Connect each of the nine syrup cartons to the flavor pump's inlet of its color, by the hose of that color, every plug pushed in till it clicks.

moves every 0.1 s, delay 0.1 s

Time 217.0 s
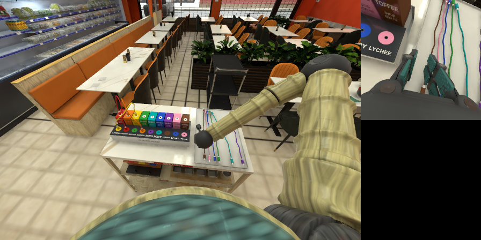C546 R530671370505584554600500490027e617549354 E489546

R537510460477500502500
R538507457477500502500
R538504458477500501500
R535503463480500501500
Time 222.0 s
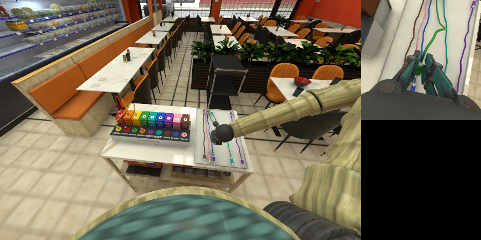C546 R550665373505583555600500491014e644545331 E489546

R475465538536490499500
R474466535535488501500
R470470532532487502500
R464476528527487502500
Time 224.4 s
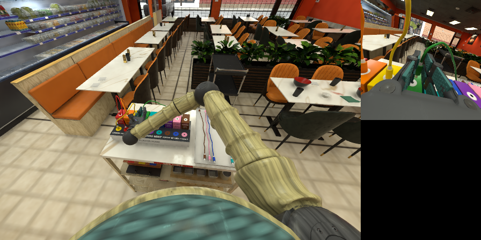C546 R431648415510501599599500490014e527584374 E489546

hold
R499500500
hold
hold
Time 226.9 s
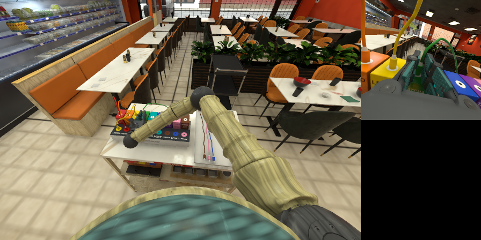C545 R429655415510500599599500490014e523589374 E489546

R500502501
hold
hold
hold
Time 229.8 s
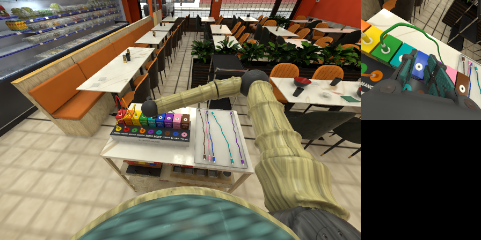C546 R460643411496574567599494512027e575570374 E489546

R544501524476480496500
R540501524479477496500e541481484
R535504522483476495500e523470488
R533505522486475494500e514473491
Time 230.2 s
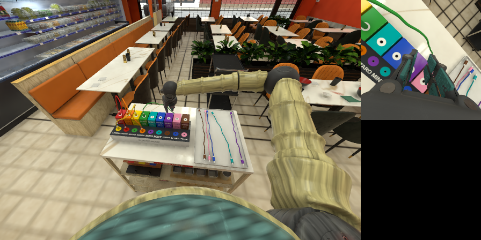C546 R478644421486592537590496543027e596564367 E489546

R531507522489473493500
R531509523491471493500
R533512524492469492500
R533514524492467491500
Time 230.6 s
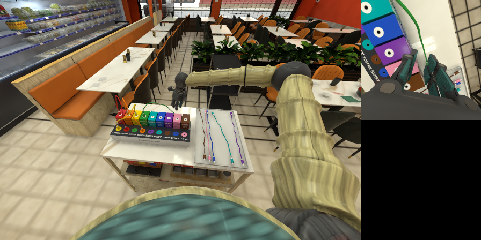C546 R492648431485598516565498576027e601558365 E489546

R532517523493465490500
R531523519492466491500
R530530514490468493500
R525534507490475495500
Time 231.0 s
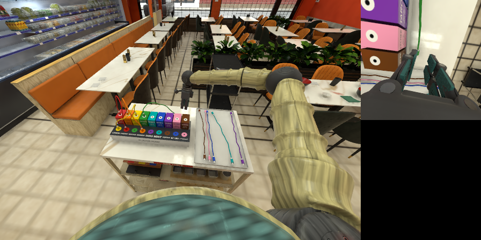C546 R506656440494600498521503598027e599564366 E489546

R518533501491482496500
R511526498493489497500e491520504
R505516498496495498500e495514502
R502508498498498499500e498506500
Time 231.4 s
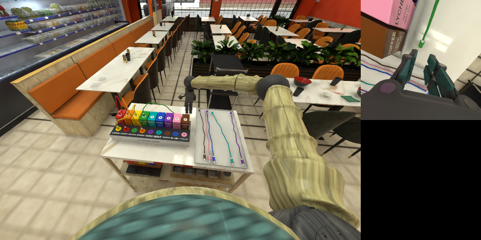C546 R513669440500599484498516599027e594573368 E489546

hold
R500500499
hold
hold
hold
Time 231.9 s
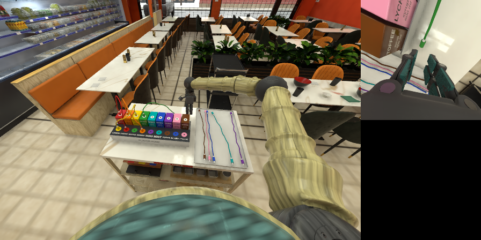C546 R514670440501599483497517599027e593575369 E489546

hold
hold
R499499500
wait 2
R499500499
R497503498500501502500
R492508497500502504500
R486516496500503508500
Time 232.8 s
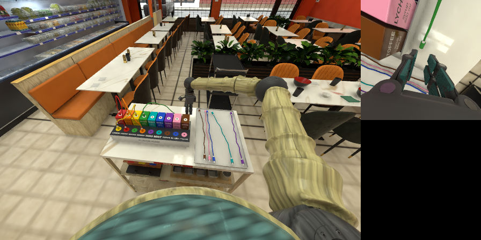C546 R513671440499599483497517599027e594575369 E489546

R479524494500505512500
R479529493500505512500
R482528493501504510500
R487523495501503507500
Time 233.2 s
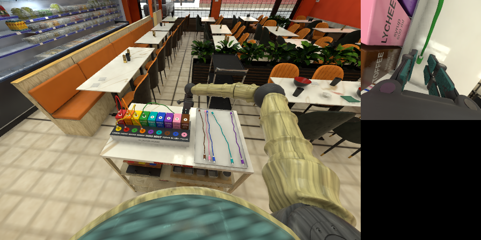C546 R505682437483597484501517599027e595583368 E489546

R492518496
R496513497
R498508498
R499504499
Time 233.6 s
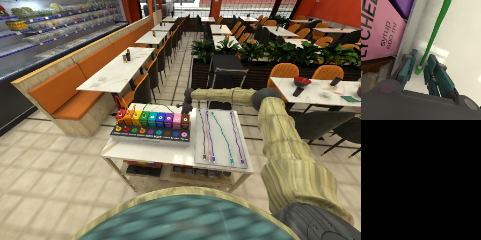C546 R502689436479596485502516599027e595588367 E489546

hold
hold
R500499500500500500473
hold
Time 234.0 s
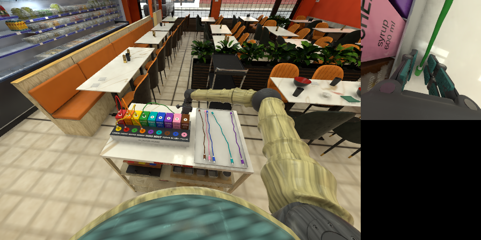C546 R502690436478596485502516599027e595589368 E489546

hold
hold
hold
hold
R500493502
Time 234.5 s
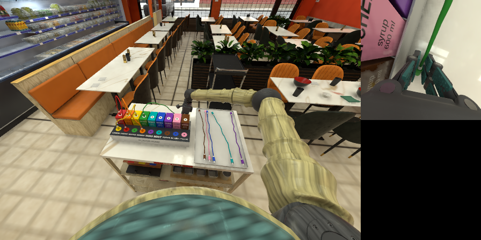C546 R502690436478596485502516599014e595589367 E489546

R499485504
R497472508501502499500
R494462509501504498500
R489451508502507496500
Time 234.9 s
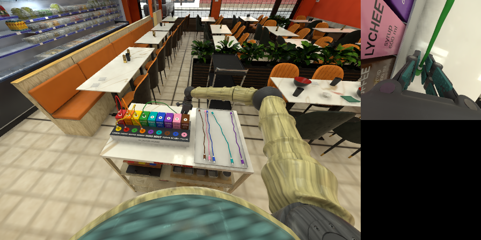C546 R501684438479597485503516599014e595586368 E489546

R483446502503511494500
R477443494504513492500
R474445485504514491500
R472451477505514492500
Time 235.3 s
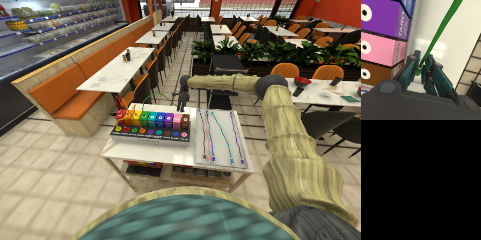C546 R495661439485599493519510598014e592571369 E489546

R471457470505513493500e489466500
R470464466504513496500
R469469463504513500500
R468471461504513503500
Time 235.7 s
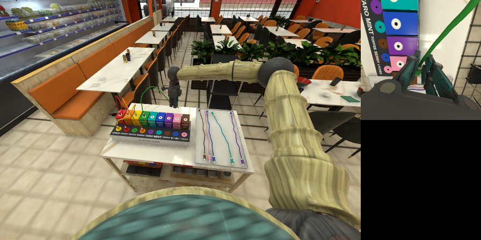C546 R483642427494600502539500592014e588555369 E489546

R468471461504513505500
R467471461504513506500
R467471462504513506500
R466472463503514506500e489481498
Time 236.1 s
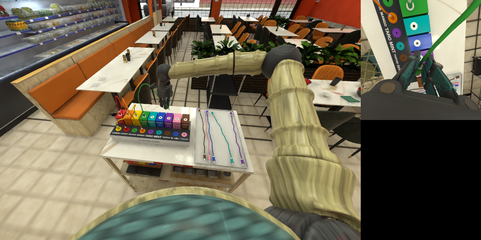C546 R469629410489599511556497583014e586544367 E489546

R464475464504515507500e485482499
R462483466506515507500e478482500
R458488468508515507500e469483502
R453496471509516507500
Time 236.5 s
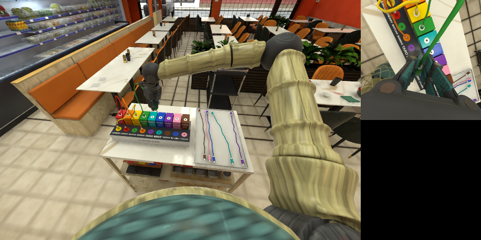C546 R453619395483596521573498568014e579536367 E489546

R449502473511517508500
R449507473512518507500
R450508475512519507500
R455514479514519508500e433501500
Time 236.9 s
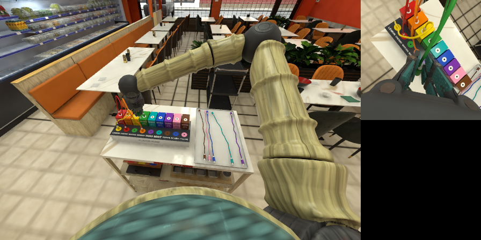C546 R433619383481590540588497547014e557530368 E489546

R462522483516518508500e433510499
R470534489518515507500
R478544495520512505500
R483549500521511504500
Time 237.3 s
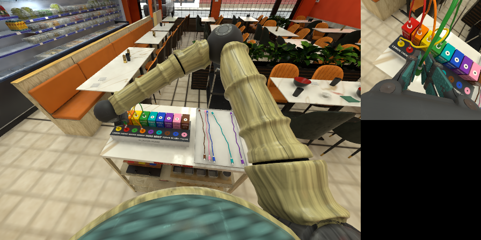C546 R416629375486576563597500523014e529533367 E489546

R488550504521510503500
R493547511518510502500
R497541518514510501500
R501533525509509500500
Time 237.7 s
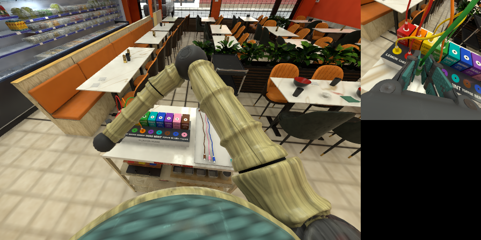C546 R410649377494554584600500507014e504547365 E489546

R504524529506508500500
R505517531503507500500
R504512529501506500500
R503508525500504500500
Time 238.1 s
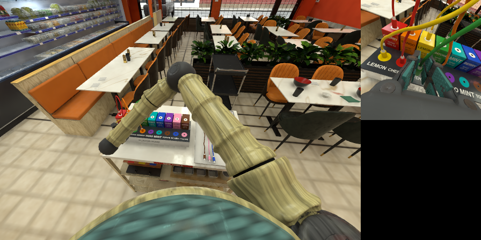C546 R411661388505545589600500495014e497559364 E489546

R503506518500502500500
R502504512500501500500
R501502507
R501501503
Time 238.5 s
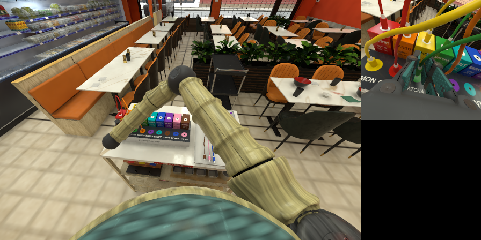C546 R412664397508545589600500490014e498562365 E489546

hold
hold
hold
hold
R501503500
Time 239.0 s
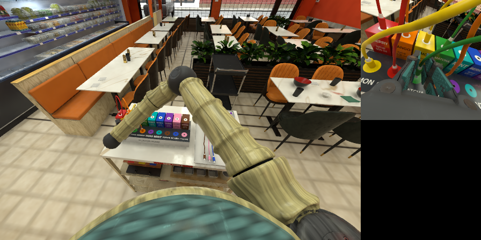C546 R412664398509545589600500490014e499563365 E489546

R502505500499501500500
R501506500
R500506501499500500500
R501507501e497502499
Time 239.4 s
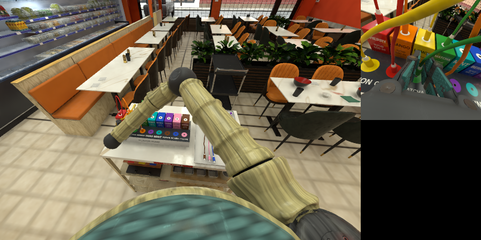C546 R412666398509546588599500489014e499564365 E489546

R501508502
R500508501
R500508500
R500508500
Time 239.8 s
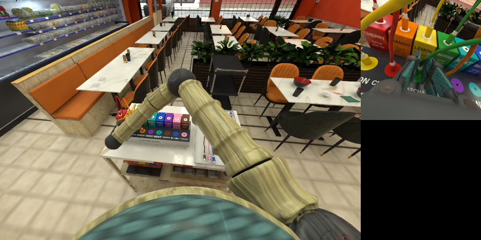C546 R412669399509546588599500490014e498565366 E489546

hold
hold
hold
R500508500
R500512500
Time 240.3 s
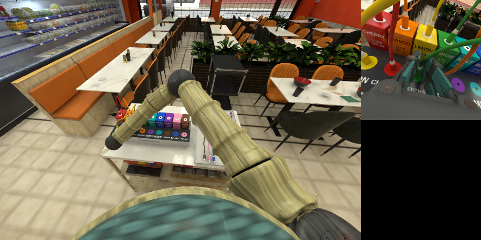C546 R412669399509545589599500490014e498566365 E489546

R500515500
R500517501
R500518501
R500516501
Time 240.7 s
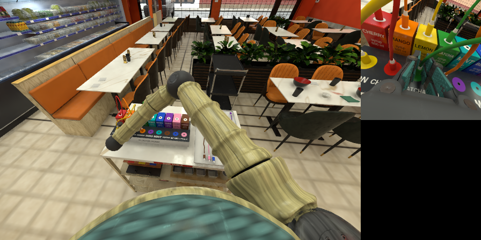C545 R412670399509544589599501490014e496567366 E489546

R500509501
R500503501
R500502501
hold
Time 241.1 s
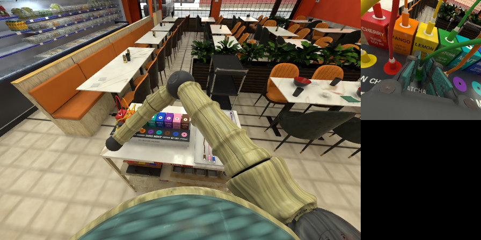C546 R413671398509545589599500490014e497567365 E489546

hold
R500500500500500500500
hold
hold
hold
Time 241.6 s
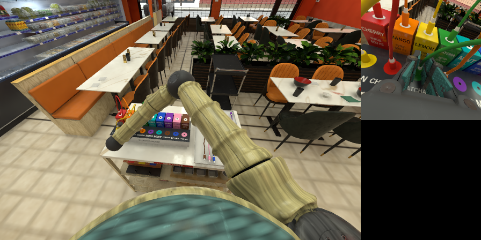C546 R413671398509545589599500490014e498567365 E489546

R500500500500500500513
hold
hold
hold
R500499498
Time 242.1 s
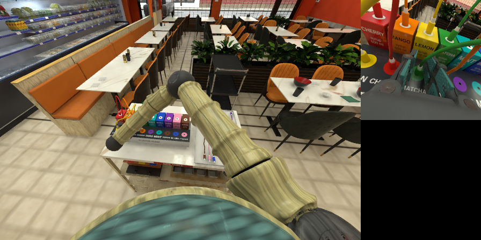C546 R413671398509545589599500490027e498567365 E489546

R499498495499500500500
R499495490
R499490483
R499487475
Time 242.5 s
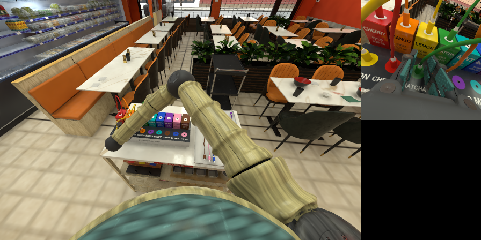C546 R412670396509546588599500490027e498566365 E489546

R500488468500501500500
R506493464500503500500
R514498466500504499500
R524502473500506499500
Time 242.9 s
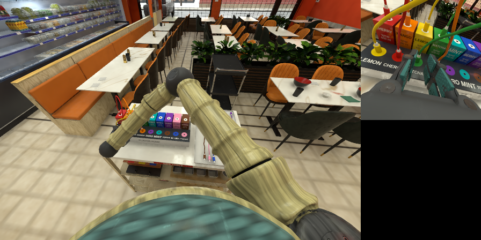C546 R413665383510546588599500488027e496564364 E489546

R536505480500508500500e511502505
R546505488500509500500
R554504494500510500500
R558502498500510500500
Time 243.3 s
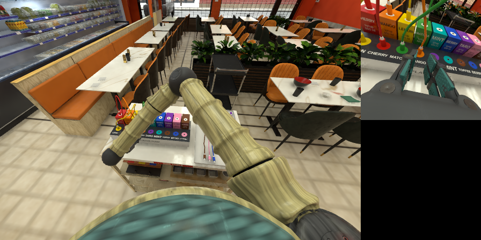C546 R427666374519546587598500479027e501564366 E489546

R559500500500510500500
R560498500500511499500e537496511
R560497501500510499500
R559496502500509499500
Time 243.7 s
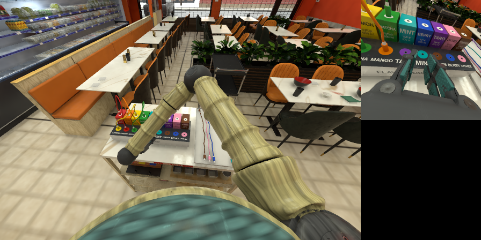C546 R452666373531546583594500465027e516564371 E489546

R560497502500508500500
R560497502500507500500
R561497502499505500500
R560497502497502501500e553483501
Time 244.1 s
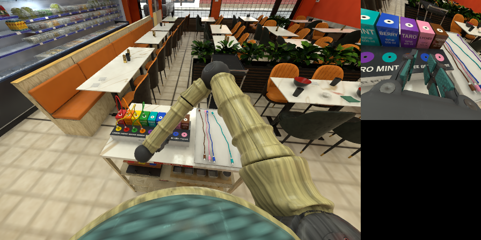C546 R478665374539546579589500455027e535562375 E489546

R560499502493500503500e565479498
R558500502489499505500e569474492
R554504502486498507500e574472487
R550508501484497508500e578479481
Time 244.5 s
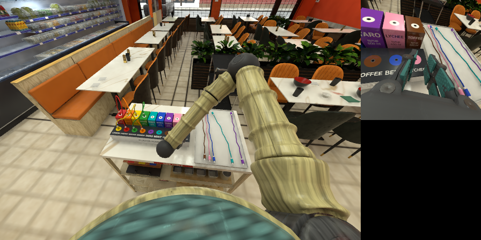C546 R503664375537556574589500455027e562552374 E489546

R548511497482495507500e579479476
R548514492481493507500e564468472
R546514485482492507500e557467469
R544513477482492507500e562479465
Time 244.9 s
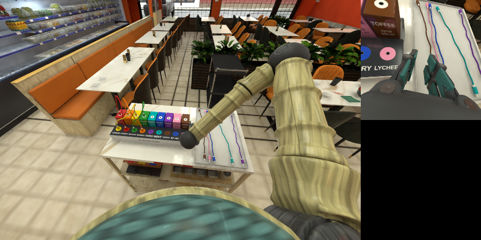C546 R524669374525576560593500462027e593541364 E489546

R543511471482491506500
R544508468483490505500
R545506467483491504500
R545504466483492503500
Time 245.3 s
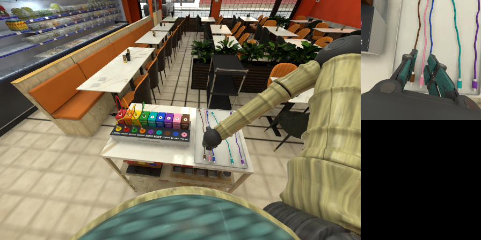C546 R544674362510591541597500476027e621535348 E489546

R545502466483493502500e533474457
R545501465483494501500e517466464
R544501468484495501500e504463473
R539501473486497501500
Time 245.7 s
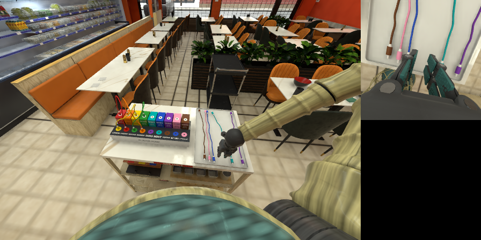C546 R563675347502598518599501487027e638525328 E489546

R530500480489499500500
R521500487492500499500
R512500494495500498500
R505500498
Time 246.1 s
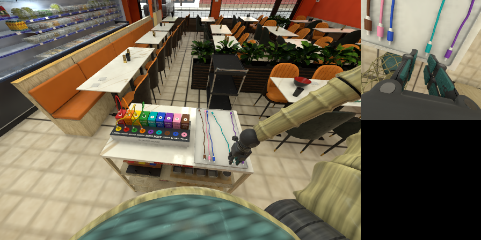C546 R576676338499600502600502490027e635514323 E489546

hold
hold
R500500501
R501503506
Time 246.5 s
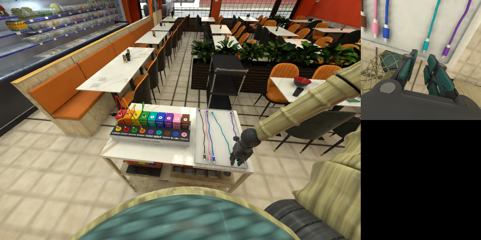C546 R578676337500600500600500490027e633512324 E489546

R503507512
R505514520500499500500
R506519526
R505521522500499500500
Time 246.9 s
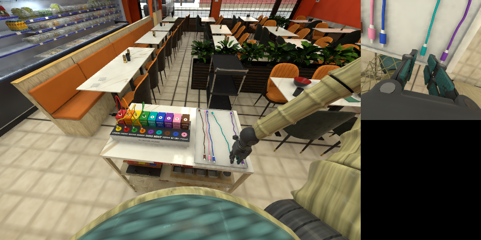C546 R579679342500600500600500491027e631514328 E489546

R503520515
R502517506
R500513501
R500509500
